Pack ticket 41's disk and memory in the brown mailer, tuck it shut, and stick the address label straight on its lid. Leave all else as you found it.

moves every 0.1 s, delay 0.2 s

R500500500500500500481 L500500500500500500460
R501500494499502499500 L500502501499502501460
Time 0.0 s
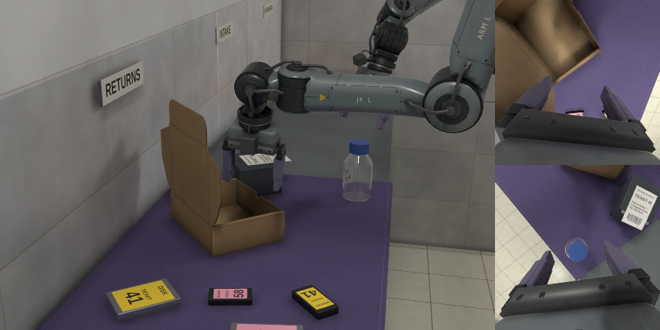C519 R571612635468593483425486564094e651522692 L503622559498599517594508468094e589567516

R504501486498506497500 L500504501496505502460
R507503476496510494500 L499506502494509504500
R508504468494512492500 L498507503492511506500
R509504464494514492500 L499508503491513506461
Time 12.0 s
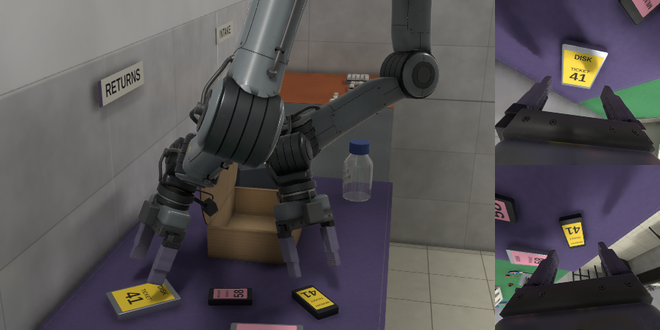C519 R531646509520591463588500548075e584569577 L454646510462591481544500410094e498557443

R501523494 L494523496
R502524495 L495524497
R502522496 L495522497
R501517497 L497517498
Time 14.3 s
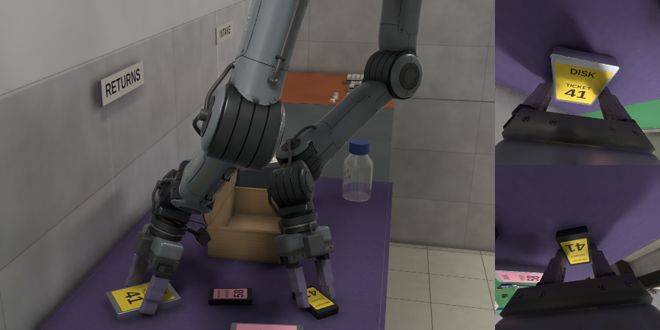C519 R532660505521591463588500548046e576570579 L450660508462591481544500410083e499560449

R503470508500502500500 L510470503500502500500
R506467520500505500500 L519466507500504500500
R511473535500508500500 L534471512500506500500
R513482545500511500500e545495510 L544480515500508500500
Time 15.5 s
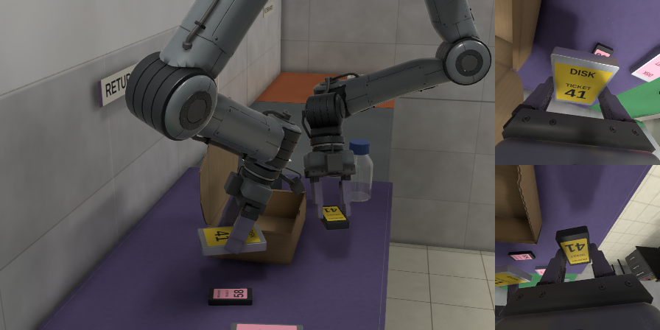C519 R544636549505590458599500512046e614563587 L493636524458590493516500401083e476551456

R514487550500512500500e521478564 L517502553500511499500
R514487549500512500500e520470564 L510504554500510500500
R513487547499511500500e520466553 L505504555501510500500
R512488545499510500500e519469535 L505505555501510500500
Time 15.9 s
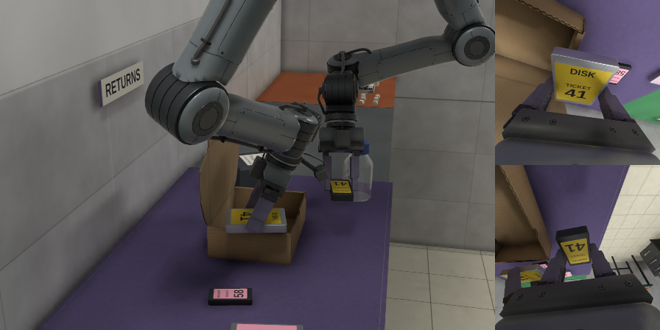C519 R551630571497591458600500494046e624556608 L503636546458591500499499400083e479558473

R509491534500508500500 L505505552500510500500
R506494522500506500500 L504504549500509500500
R503497511 L503503537501507500500
L502502523501504500500
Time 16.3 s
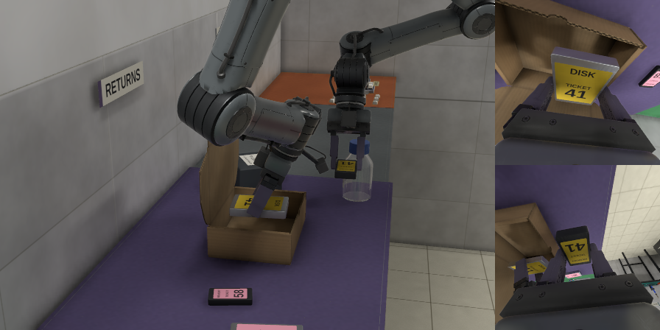C519 R556625588492591458598500480046e632544625 L505639570458591506484499401083e489563487

L500500510500502500500
L500499504
hold
L500500500
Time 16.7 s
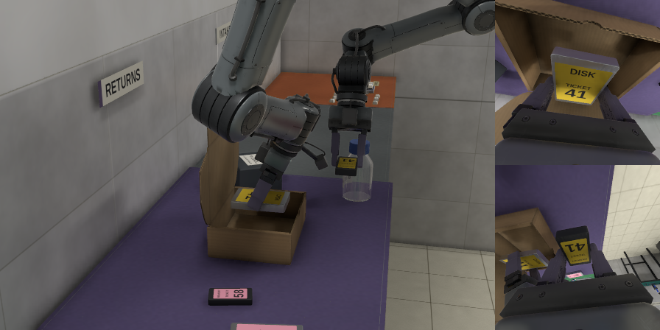C519 R556624590491590458598500479046e633542626 L506640579459591509479500402083e494564495

hold
hold
L500508500
L500517500e503501503
L500526500
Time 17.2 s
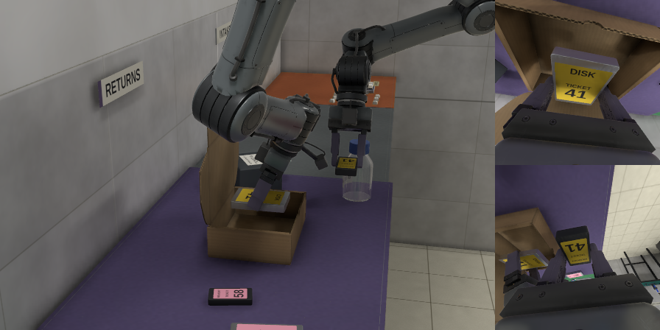C519 R556624590491590458598500479046e633542626 L506640579459591509479500402083e494564495

L500531500
L501529500
L500522500
L500516500
